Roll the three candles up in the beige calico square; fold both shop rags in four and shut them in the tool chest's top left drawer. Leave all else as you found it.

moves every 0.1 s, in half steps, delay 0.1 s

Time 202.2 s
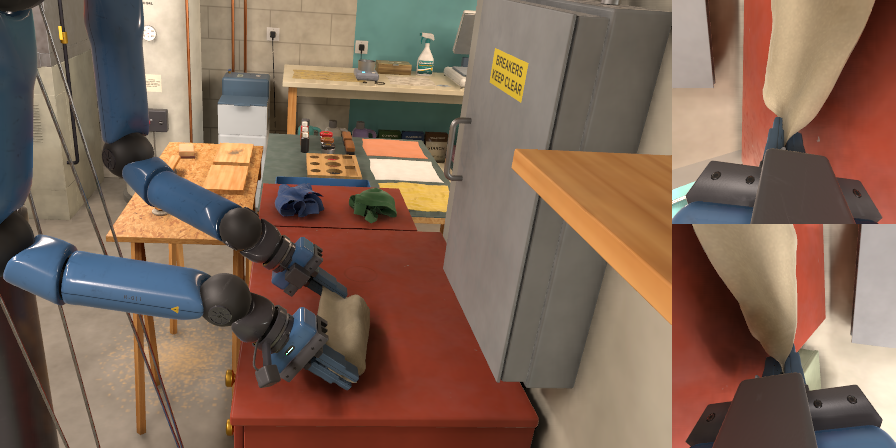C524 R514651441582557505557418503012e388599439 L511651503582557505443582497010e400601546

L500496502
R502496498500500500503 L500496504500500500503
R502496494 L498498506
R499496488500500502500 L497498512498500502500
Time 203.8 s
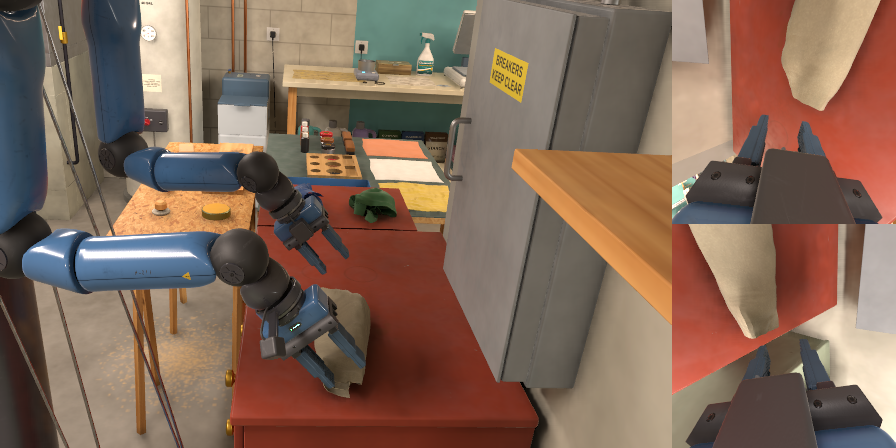C524 R511637431560580504580440505044e398601439 L506637515560580503420560495044e400601546

R490460497498500528500 L488460505498500528500
R492470499498500522500 L490470505500500522500
R494480500499500514500 L494480504499500514500
R496488500501500508500 L496490502501500508500
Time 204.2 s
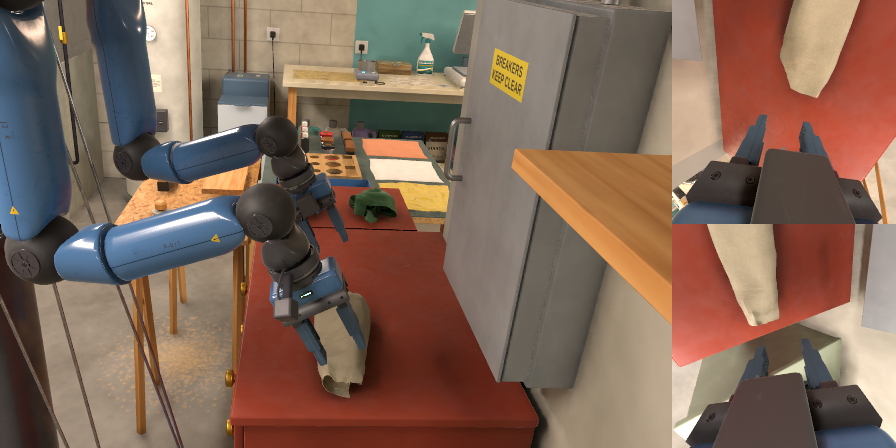C524 R509630430546589503589454505048e406601438 L504630516545589502411545495048e407601543

R498494500500500504500 L498494500
R500498500500500502503 L500498500500498500503
R500500500500500500500
L500500500500500500500
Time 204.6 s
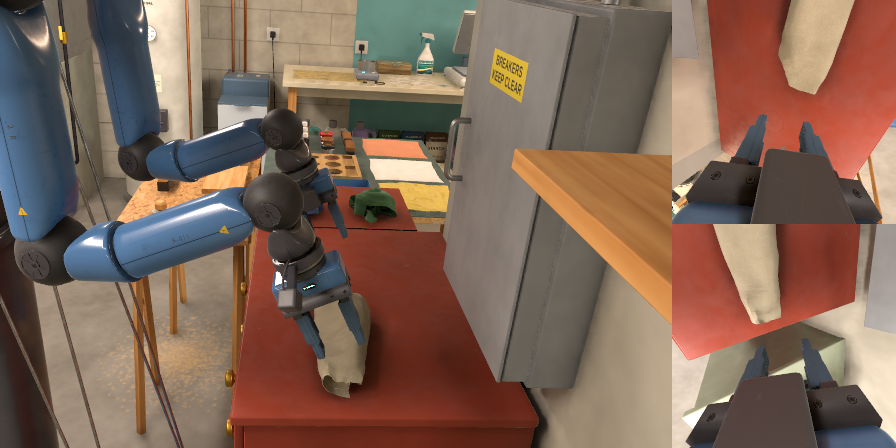C524 R509628430542591503591458505048e409601438 L504628516542591502410542495048e409600543

hold
hold
hold
R496500502502504500500
R492502505504508498500
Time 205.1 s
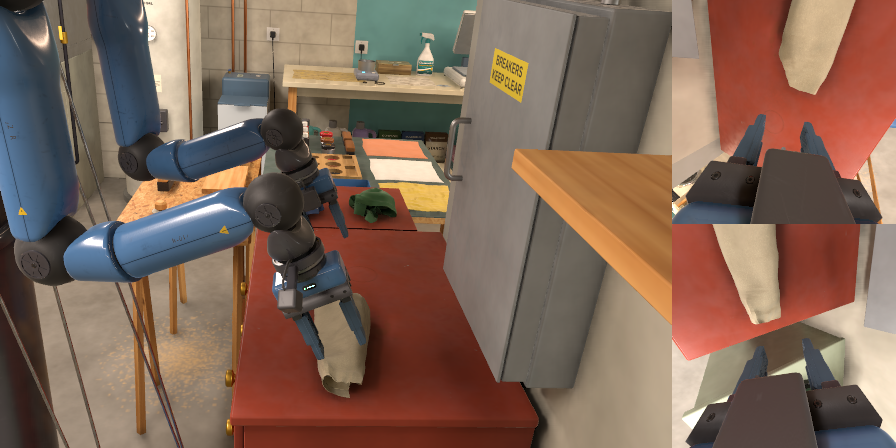C524 R509628430542591503591458505051e408601438 L504628516542591502410542495051e409600543

R487504507510512497500
R481506512514516495500
R475508516518522495500
R471508518519526492500
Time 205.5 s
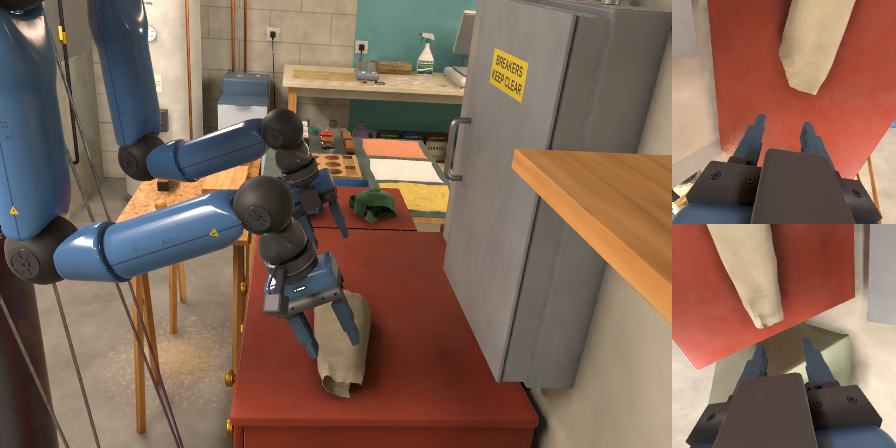C524 R506629432544589505590456494051e404601439 L504628516542591502410542495051e409600543

R469508517519526492500
R471508516520526494500
R473508516520526494500
R471508518519526492500
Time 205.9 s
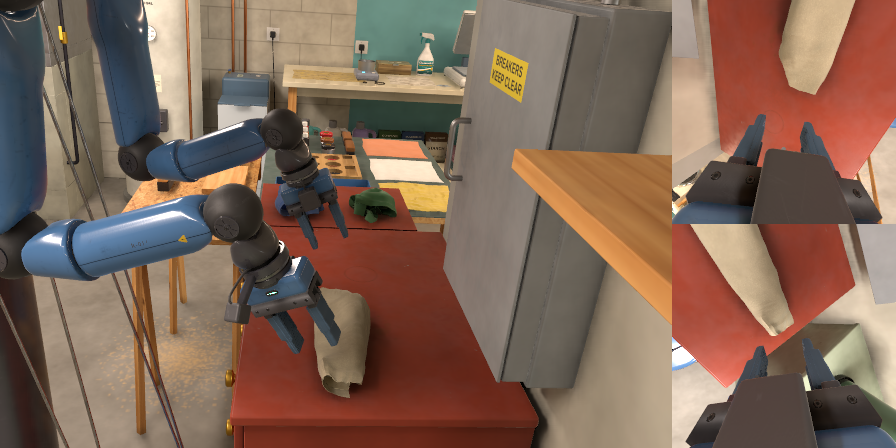C524 R499631436551586509583454467051e390600440 L504628516542591502410542495051e409600543

R471508518521526492500
R471508516521526492500
R471508516519526492500
R471508516520526494500
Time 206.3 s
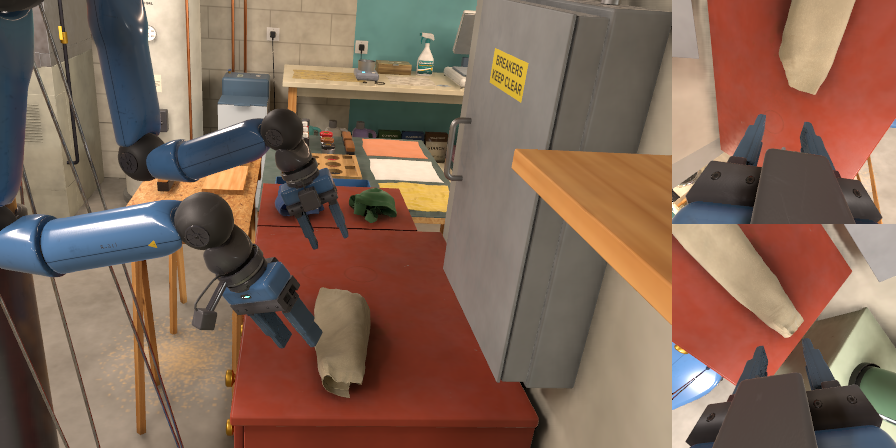C524 R492633440558581511571457444051e378597441 L504628516542591502410542495051e409600543

R471508516520526494500
R471508516519526492500
R471508516519526492500
R473508514521526492500
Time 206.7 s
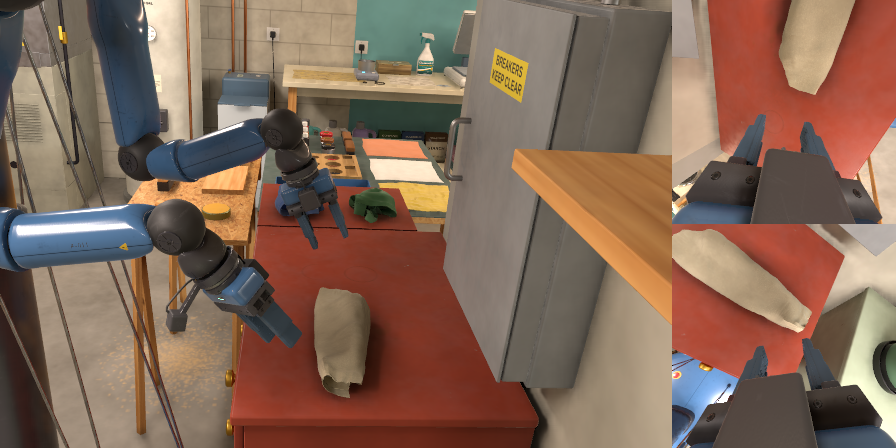C524 R487635443563577510557463427051e370594440 L504628516542591502410542495051e409600543

R471508514521526492500
R471508516520526494500
R471508516520528494500
R473510514520528494500
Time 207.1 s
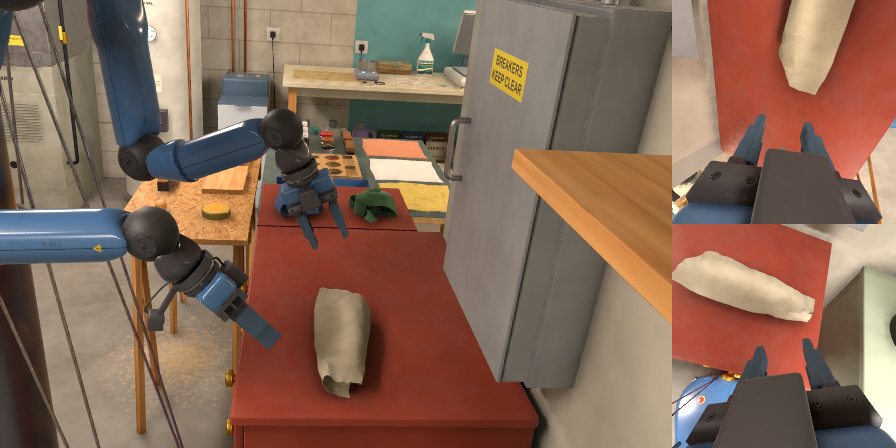C524 R480637447569571508537474411051e359588432 L504628516542591502410542495051e409600543

R475508512518524495500
R479506510516520495500
R485504509512514495500
R491502507508508497500
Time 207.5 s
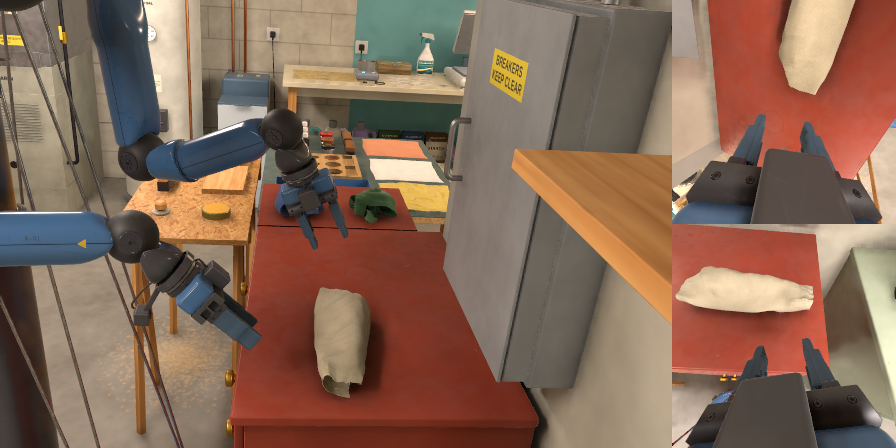C524 R475639449574568505520485403051e356585422 L504628516542591502410542495051e409600543

R496502502
R498500500
hold
hold
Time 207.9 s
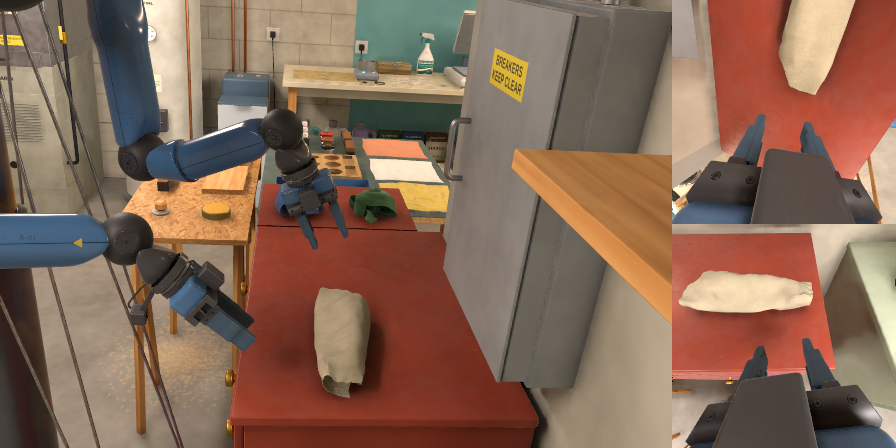C524 R474639450574567504518487402051e356584421 L504628516542591502410542495051e409600543

R508500505500502504503
R519498511501504508508
R536496517503506516500
R550494524504508522515
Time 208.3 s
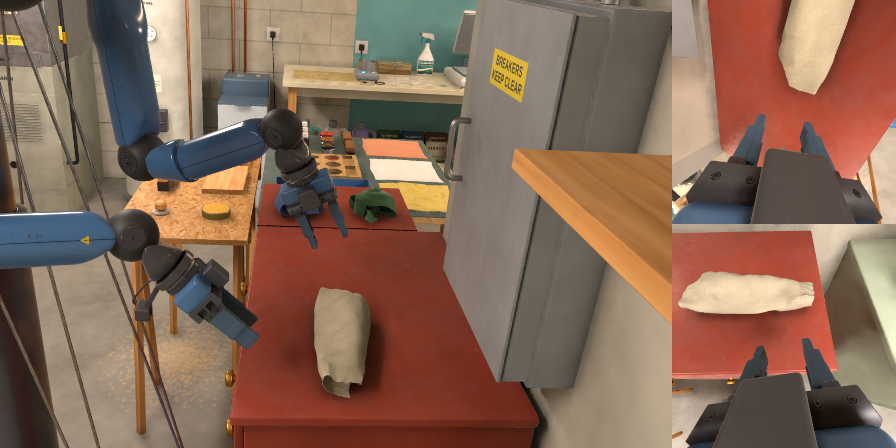C524 R476639451572569504517488402051e359586421 L504628516542591502410542495051e409600543

R565490531504508528500
R571490536505510532508
R573490538505510534500
R571490538505510536507
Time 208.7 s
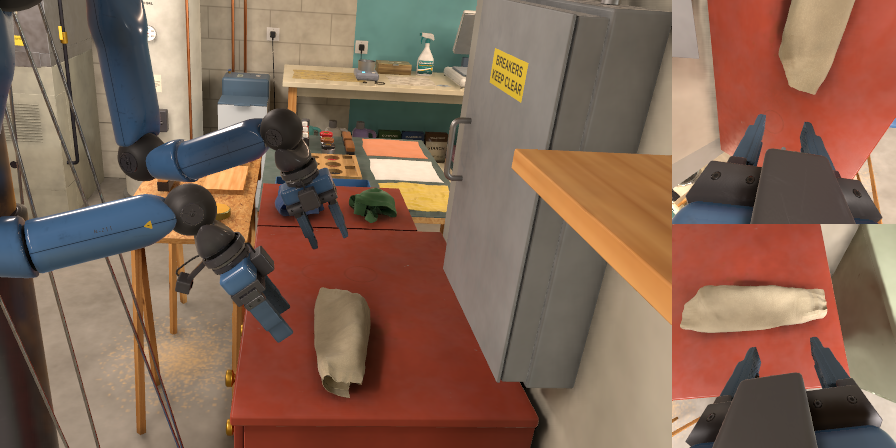C524 R489637457558582502512494401074e380597430 L504628516542591502410542495051e409600543

R571488536505510534500
R569490535505510532504
R565496533503510532500
R563500529502510530500
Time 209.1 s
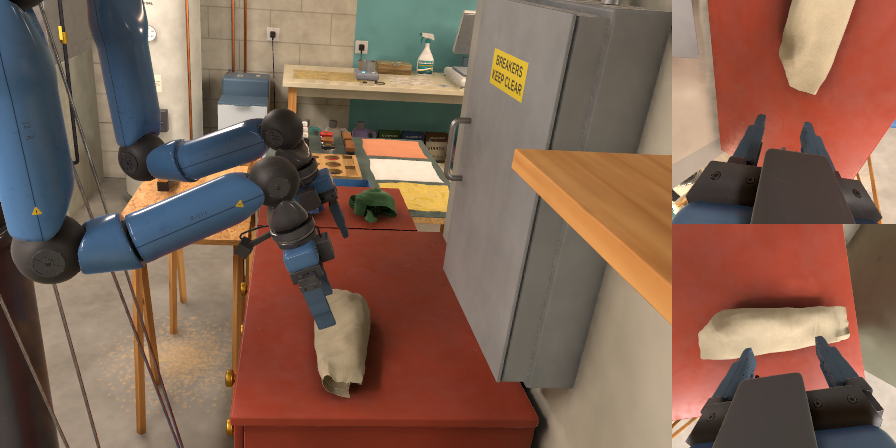C524 R505635465535594502505500400085e411601440 L504628516542591502410542495051e409600543

R560506525502510526500
R556510522500510524504
R554514520500508522500
R550516518500508520500
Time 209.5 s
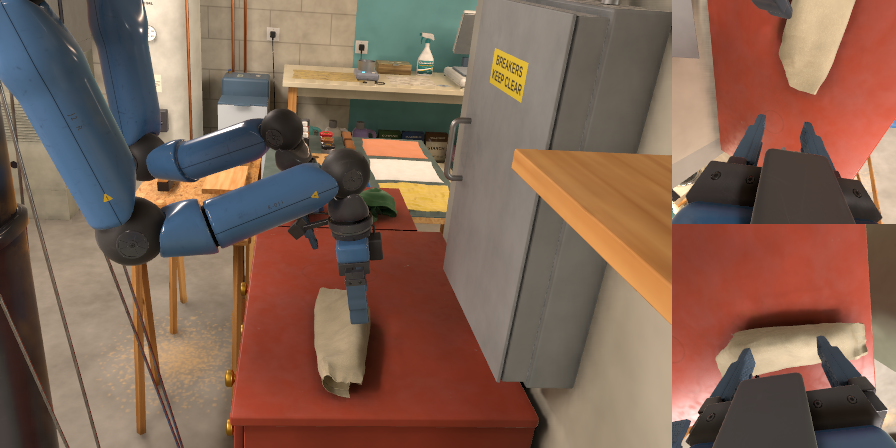C524 R518636471514599500497501400089e435595448 L504628516542591502410542495051e409600543

R539522515499506516500
R529526510501504512500
R518532505
R510536501500502502500
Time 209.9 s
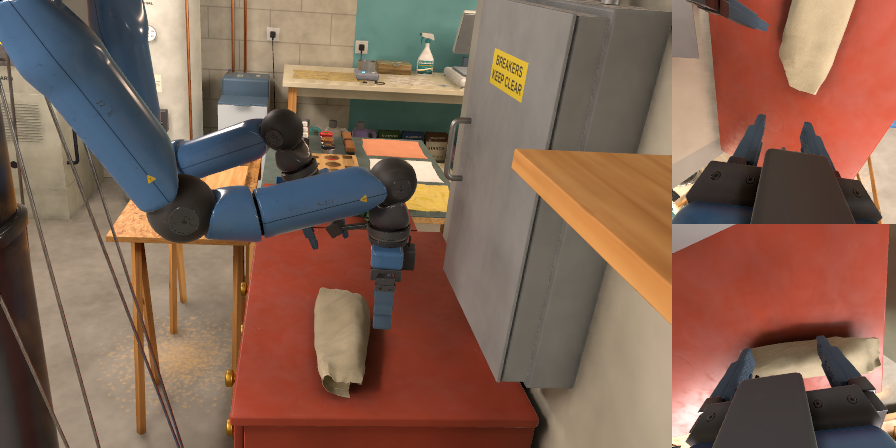C524 R528642475501600500492500400089e451587452 L504628516542591502410542495051e409600543

R504538502
R504536502
R502536500
R504530500
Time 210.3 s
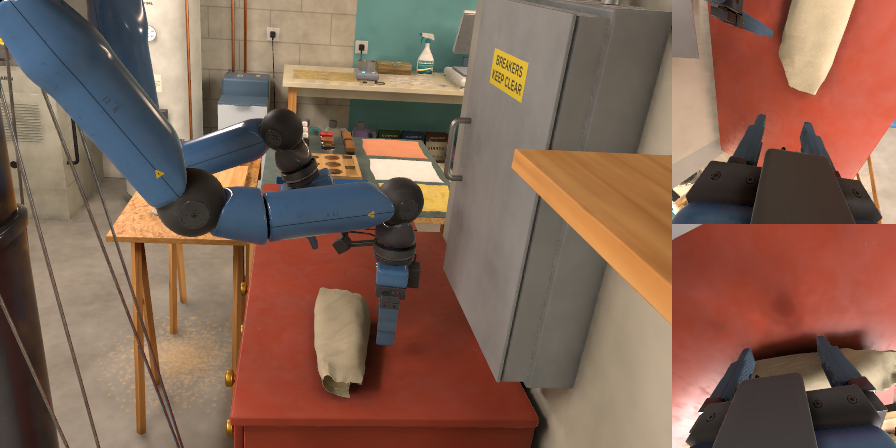C524 R529650475500600500491500400089e453586453 L504628516542591502410542495051e409600543

R502520500
R502512500
hold
hold
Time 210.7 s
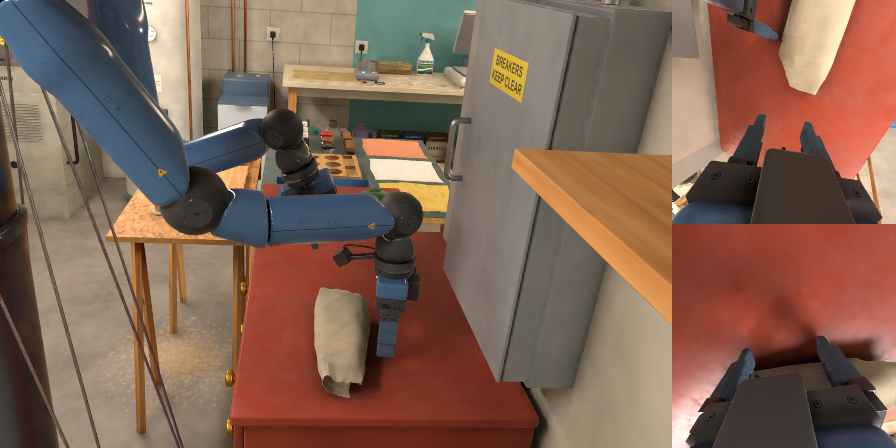C524 R530655475500600500491500400089e454586453 L504628516542591502410542495051e409600543

hold
hold
R498500500
R496500500500498500500
R492500501
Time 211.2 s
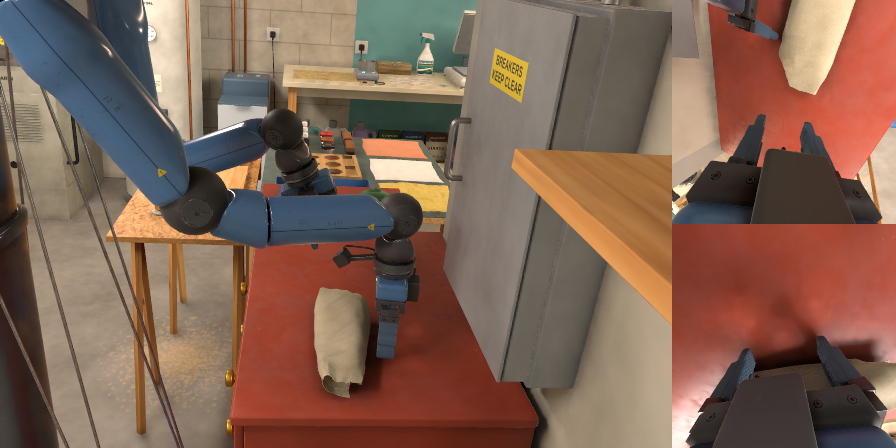C524 R530655475500600500491500400089e453586453 L504628516542591502410542495051e409600543

R488498499500498500500
R484500499500498500500
R484500499500496500500
R484500499
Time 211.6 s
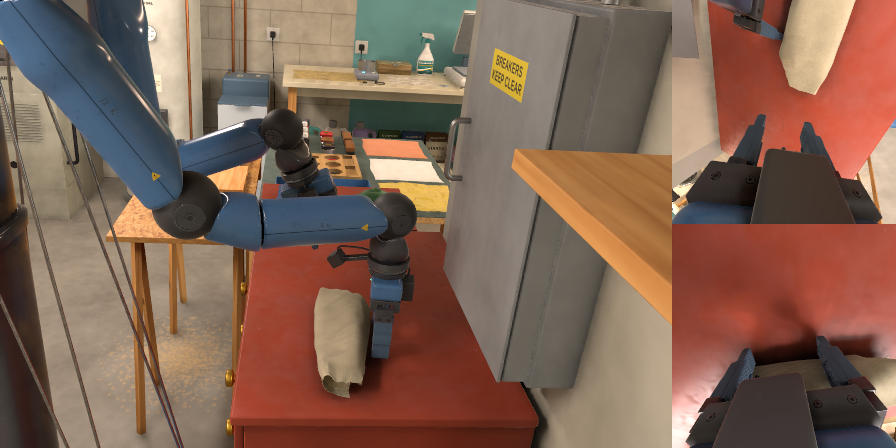C524 R527655475500600500494500400089e450588452 L504628516542591502410542495051e409600543

R484500499500496500500
R482500499
R484500499500498500500
R484500499500496500500
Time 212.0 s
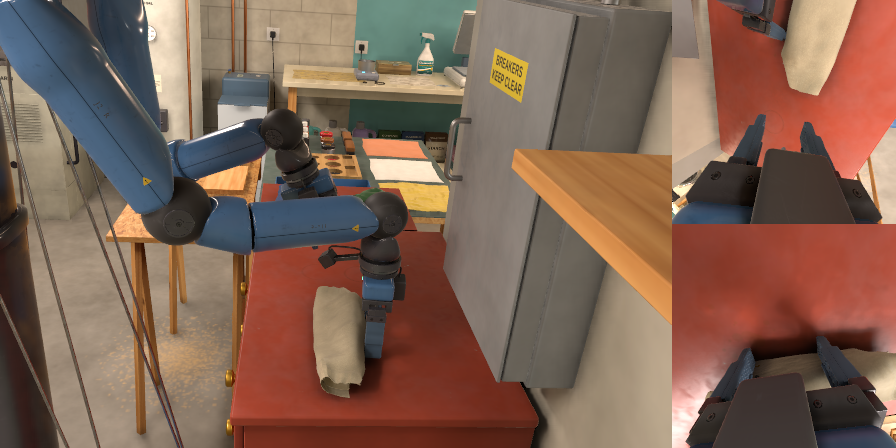C524 R523655475500600500496500400089e446590451 L504628516542591502410542495051e409600543

R482500499
R482500499500498500500
R482500497500496502500
R484500499
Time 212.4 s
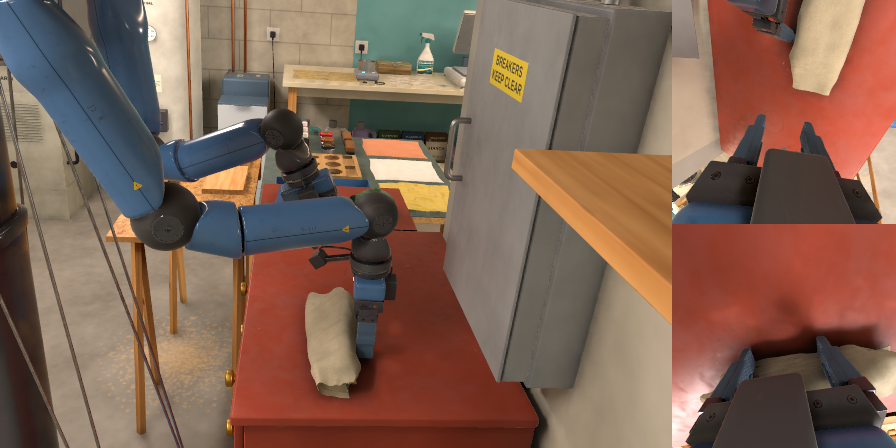C524 R519655474500600500499500400089e443592450 L504628516542591502410542495051e409600543

R484500499500498500500
R484500499500496500500
R484500497500496500500
R484500499
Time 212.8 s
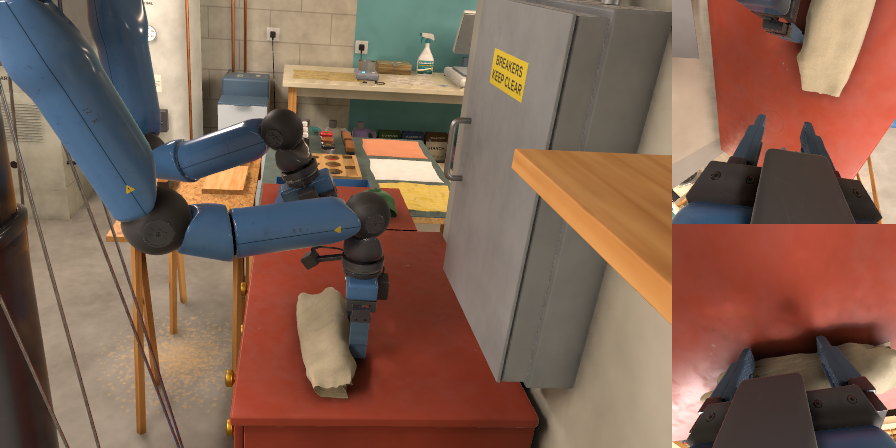C524 R516655474500600500501500400089e441593450 L504628516542591502410542495051e409600543

R482500499500498500500
R484500499500496500500
R486500499
R492500499
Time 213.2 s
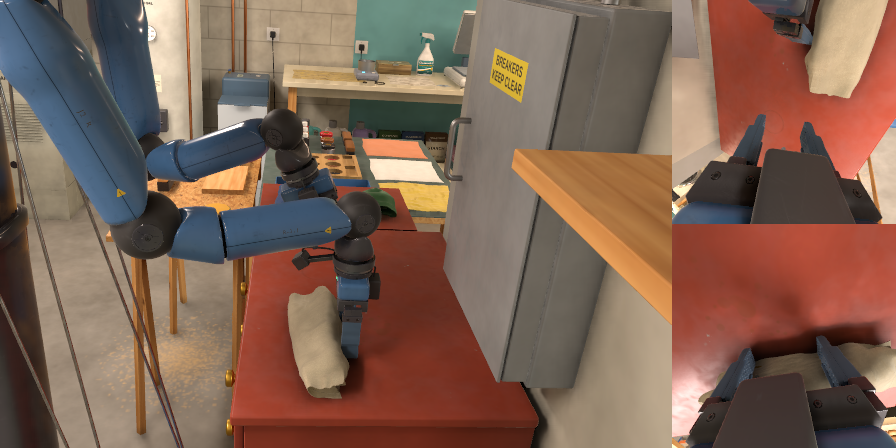C524 R513655474500600500503500400089e436595449 L504628516542591502410542495051e409600543

R496500498
R498500500500498500500
R498500500
hold
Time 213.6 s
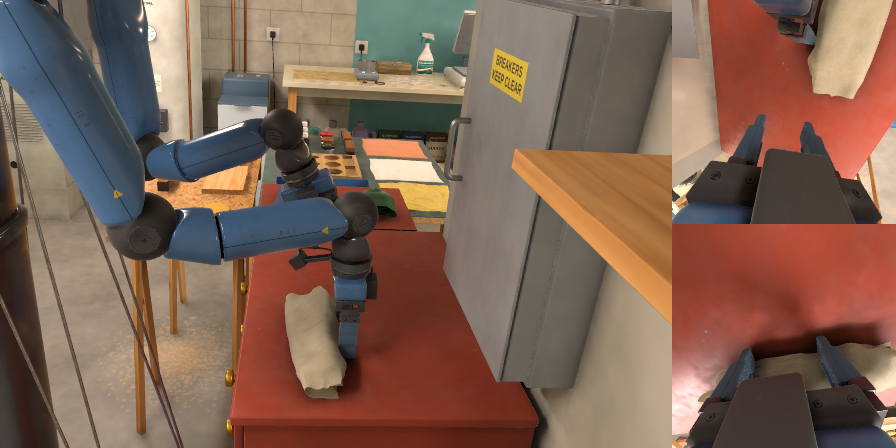C524 R512655474500600500504500400089e436595449 L504628516542591502410542495051e409600543

hold
R500494500500498500500 L500502500500500502500
R502486500500494500497 L498502498500500504503
R504474498500490500500 L498504498498500506500
R504464498500484500500 L496506496499500508507
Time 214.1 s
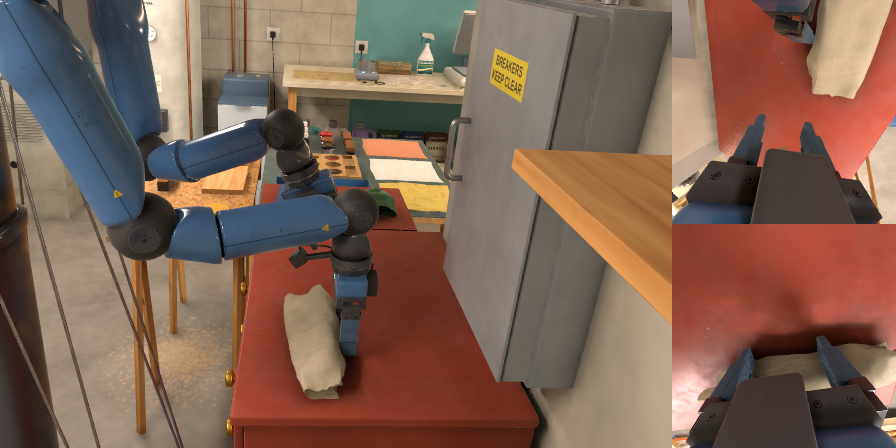C524 R512652474500600500508500400086e436595449 L503629516540592502408540495051e410600542

R506456498500480500500 L496508494501500510500
R506454496500476502500 L495510492499500512503
R504462494500472502500 L495510492499500512500
R499472492500470500497 L495508490499500512504
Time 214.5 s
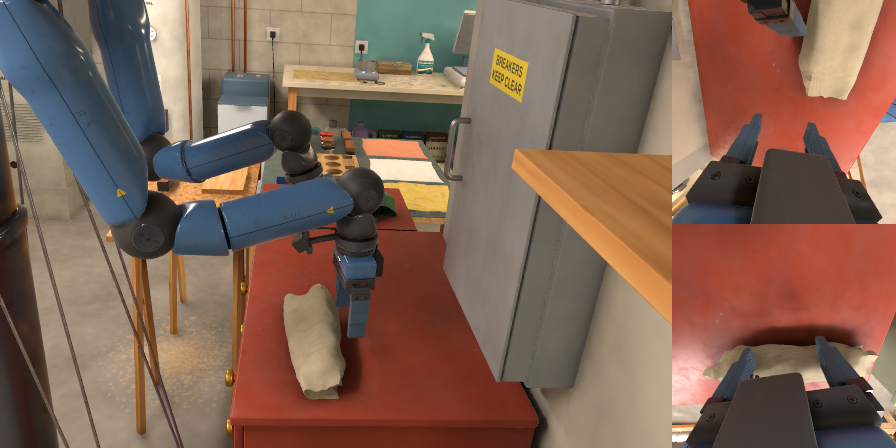C524 R513644473500600500524500403086e437594449 L503631515533594502406533495061e412600541

R495484488500468500500 L497508486499500510500
R493492487500464500500 L495508484501500510503
R491496487500464500500 L497506482501500510500
R491496487498464500497 L497506482499500508503
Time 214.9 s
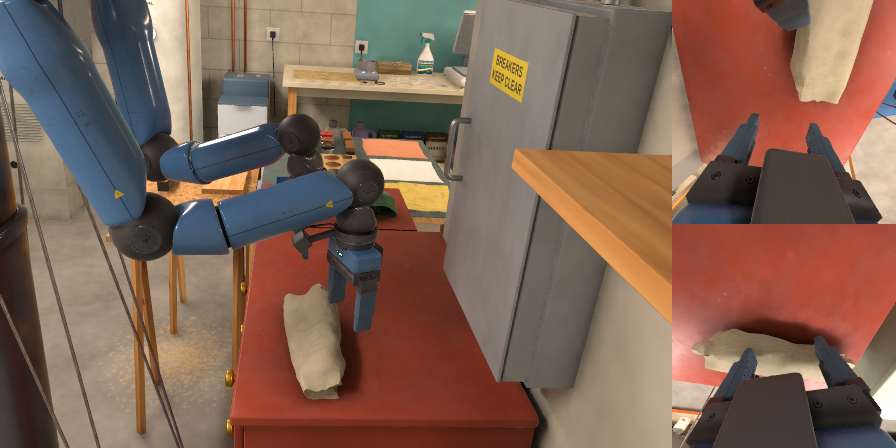C524 R512641471500600500548500412083e437595448 L502633512525597502403525495068e416599540

R491498487498464500500 L497508482499500508500
R491498487500464500500 L497508482499500510503
R493498487500464500500 L497508482499500510500
R493498487500462500500 L497508482499500508500
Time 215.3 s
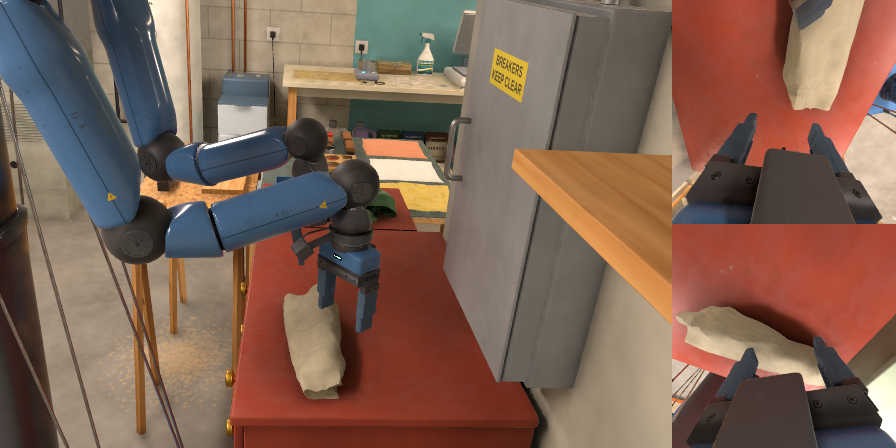C524 R510640467500600500573500432080e434596446 L501635507517599501402517494074e420598537

R491496487500462500500 L497506482501500508500
R489498487500464500497 L496506480501500508504
R489500487500464500500 L498508474499500508500
R489500489500464500496 L498510470499500508500
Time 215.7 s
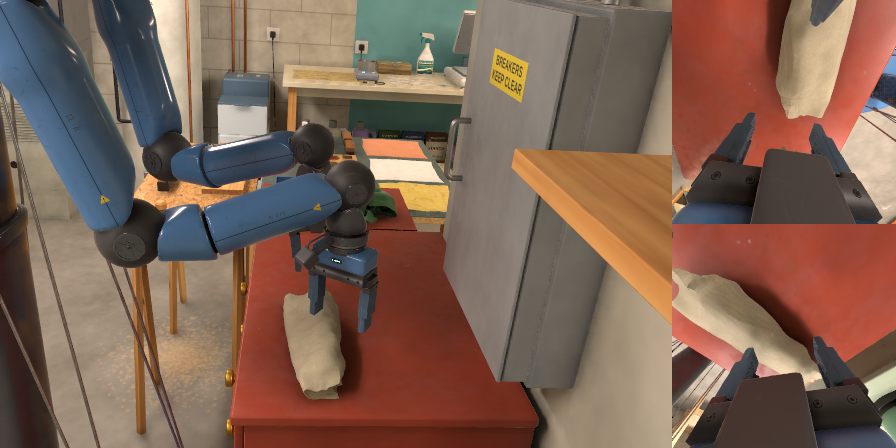C524 R508640465500600500588500452080e433596446 L500637504512599501401512494078e423597536

R487500489500464500500 L497510466499500508500
R485502489500464500500 L499510462499500508503
R485504491500464500500 L499510460501500508500
R485504491500464500500 L499510460501500508500
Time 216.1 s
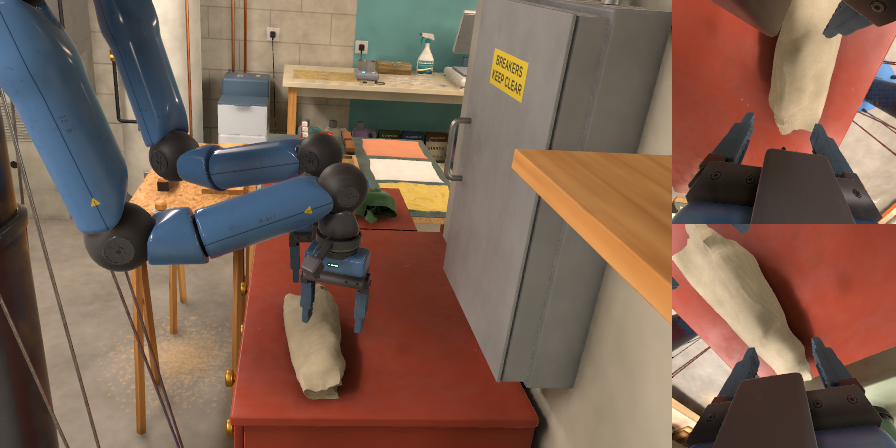C524 R506640462500600500598500478076e430597444 L500639496505600500400505494081e427596532

R487502491500468500500 L499508464498500506500
R489502493500472500500 L500506470498500504500
R492502497500480500497 L498506480
R494500498498488500500 L499502488500500502500
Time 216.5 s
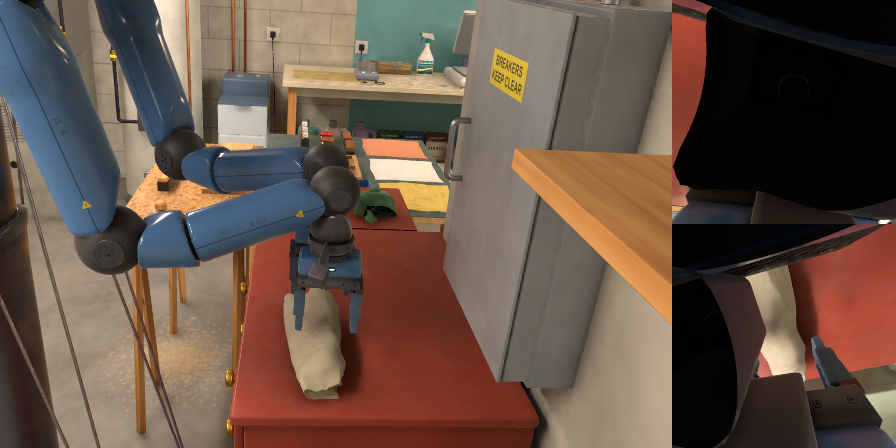C524 R503641460500600500600500502076e427598443 L500641488501600500400501494081e431594528

L500500494
R500500500
hold
hold
hold
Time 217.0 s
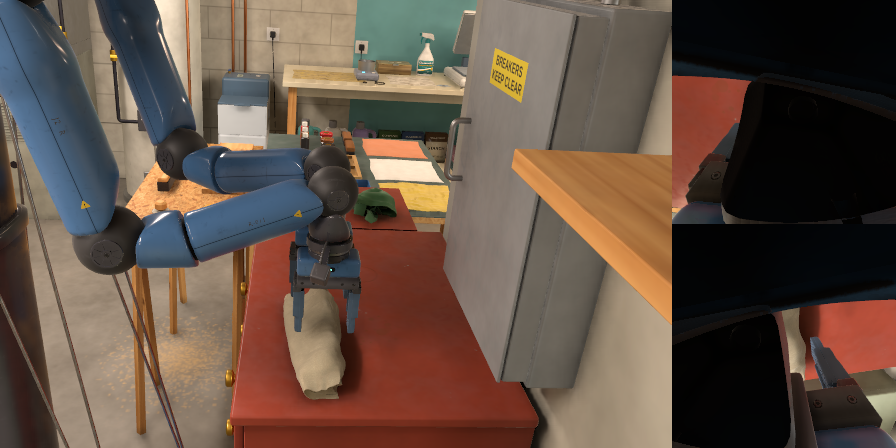C524 R503641460500600499600500505073e426598443 L500641487500600500400500494081e432593527

hold
R500504500 L500504500
R502510500 L502510500
R502518500 L502518502
R504526500 L504526502
R504530500 L504532500
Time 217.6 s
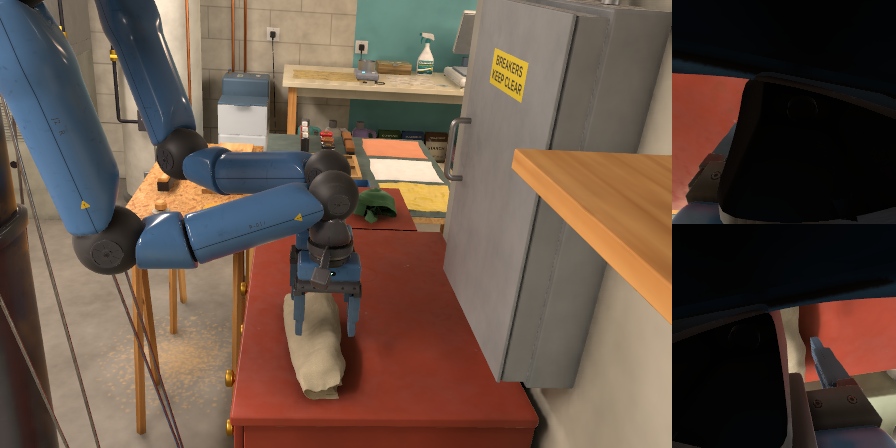C524 R503643460500600499600500505073e426598443 L500643487500600500400500494081e432593527

R504530500 L504530500
R502530500 L502528500
R500526500 L500526500
R498522500 L500522500
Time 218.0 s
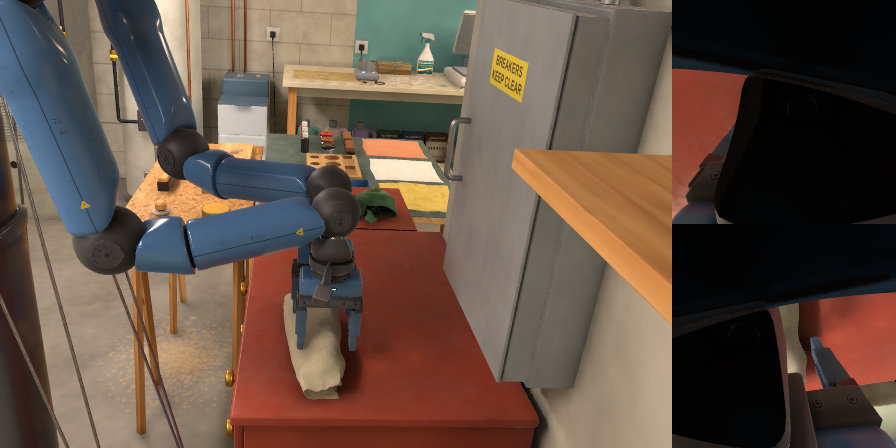C524 R504651460500600499600500505073e426598443 L501651487500600500400500494081e432593527

R500518500 L500518500
R500512500 L500512500
R500508500 L500508500
hold
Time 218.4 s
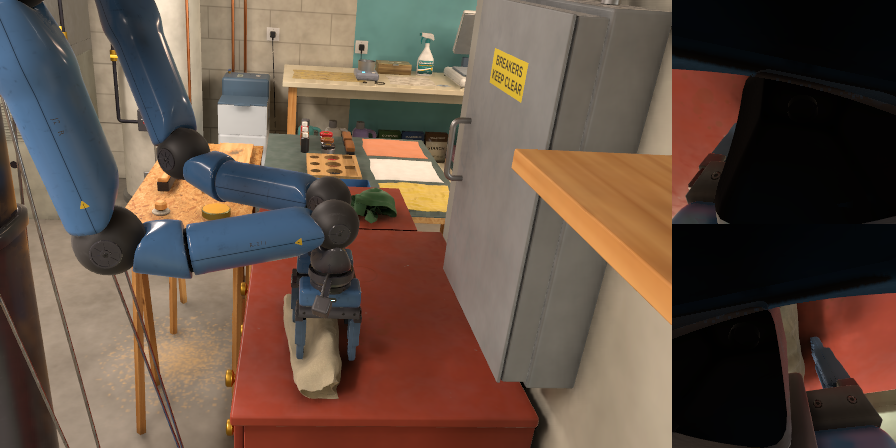C524 R504655460500600499600500505073e426598443 L501655487500600500400500494081e432593527

hold
hold
R498500500502500500497 L498500500500500500497
L500500500
R500500500500500498500 L500498500500500498500
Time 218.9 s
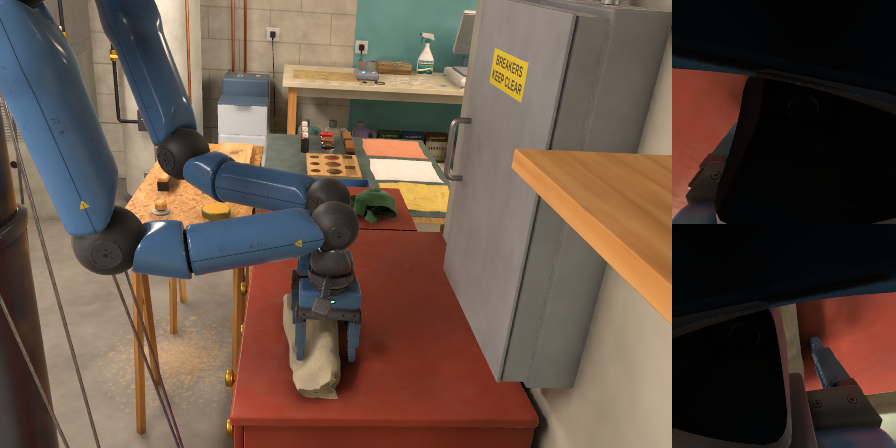C524 R504655460500600500600500505073e426599443 L501655487500600500400500494081e432593527

R500500500500500496497
R500500500500500496497 L502500500500500496500
R500500500500500496497 L502500500500500496497
R502498500500500496497 L502498500500500496500
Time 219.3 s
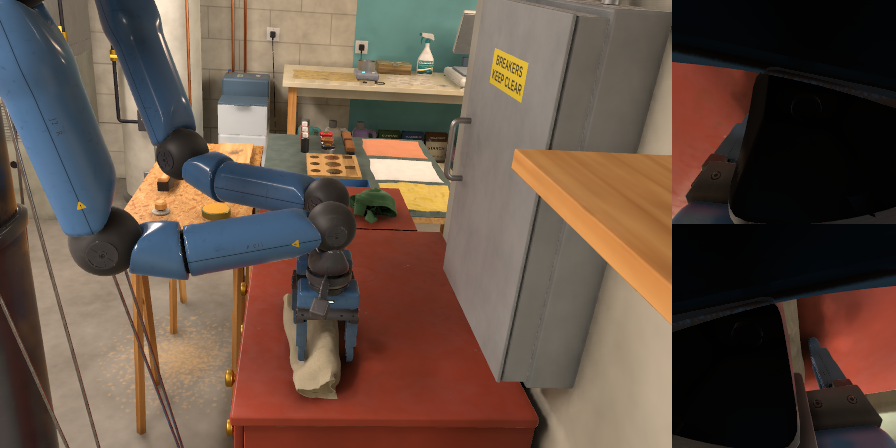C524 R504655460502600500600498505067e425599443 L501655487502600500400502494078e432593527

R502498500500500496497 L502498500500500496497
R502498500500500496497 L502500500502500496500
R500500500500500496497 L502500500502500496497
R500500500502500496497 L502498500500500496500
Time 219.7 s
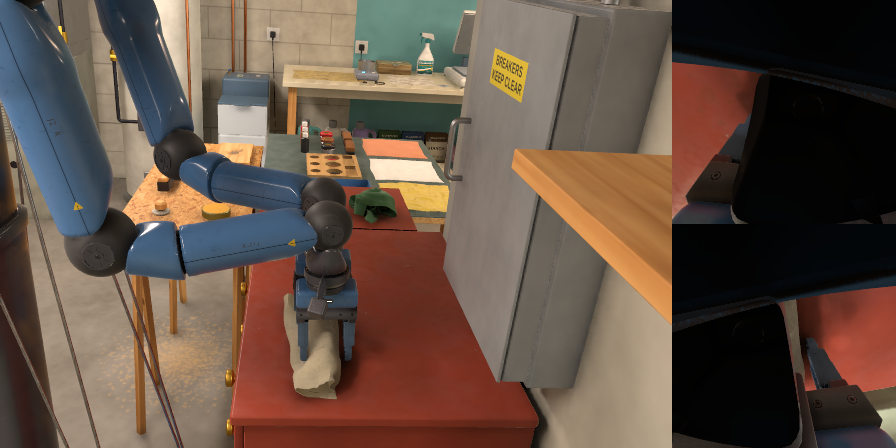C524 R504655460505600500600495505059e423599443 L502655487505600501400505494069e430594528

R500498500502500496497 L502498500500500496497
R500498500500500496497
R502500500500500496497 L500500500500500498497
R502500500500500498497
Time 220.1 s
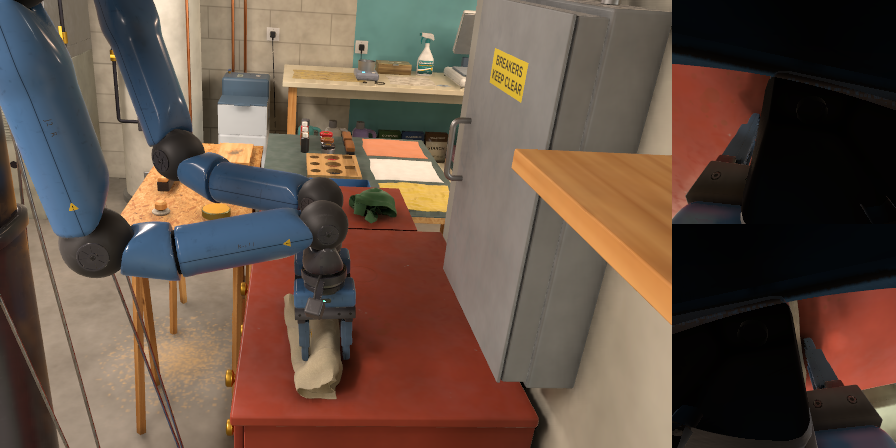C524 R504654460508600500600492505055e422599442 L502655487508600501400508494066e430594528

R500500500500500500497 L500500502500500498497
R500500500500500500497
R500500500500500500497 L500500500500500500497
R500500500500500500497
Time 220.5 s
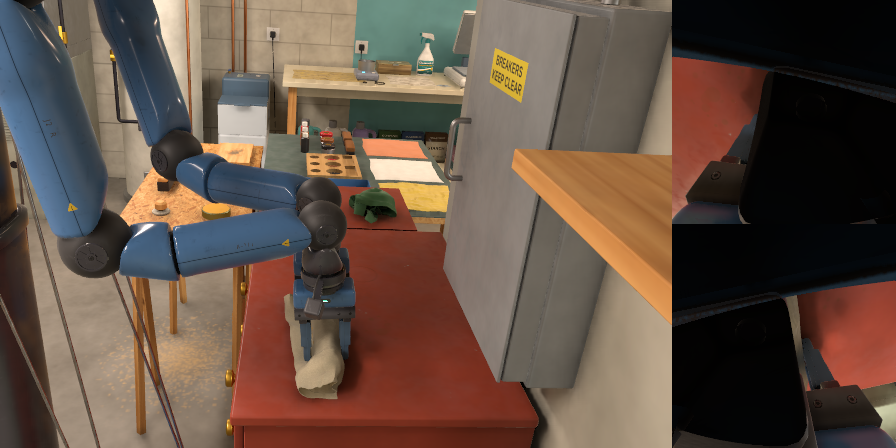C524 R504654460508600500600492505050e421599442 L502655487509600500401509494060e429594528

R500500500500500500497 L500498500500500500497
hold
R500500500500500498497 L500500500500500500497
hold
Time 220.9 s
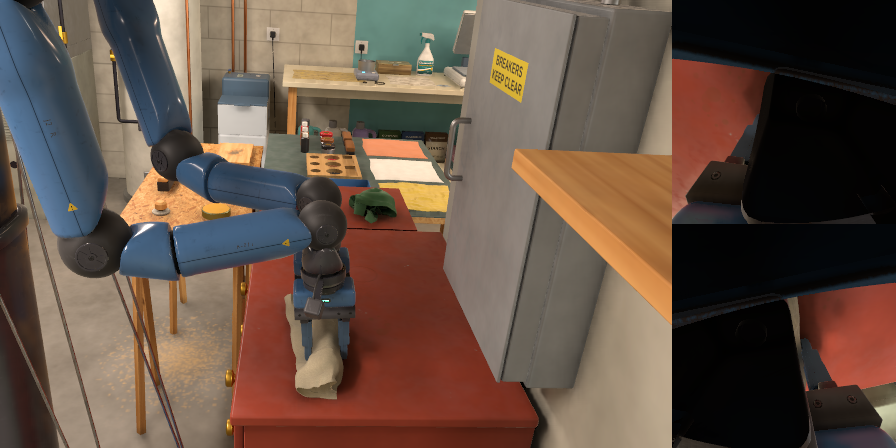C524 R504654460508600500600492505046e421599442 L502655487509600500401509494051e429594528

R500500500500500500497 L500500500500500500497
hold
L500500500500500500497
hold
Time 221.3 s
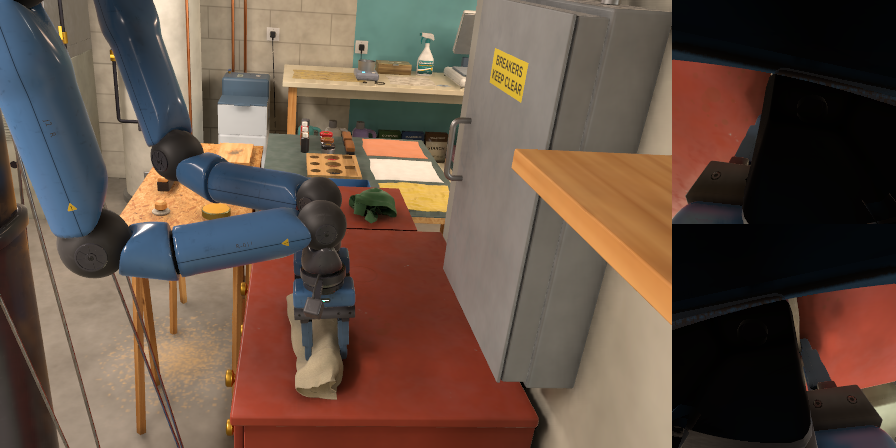C524 R504654460508600500600492505045e421599442 L502655487509600500401509494049e429594528

L500500500500500500497
hold
R500500500500500500497 L500500500500500500497
hold
hold
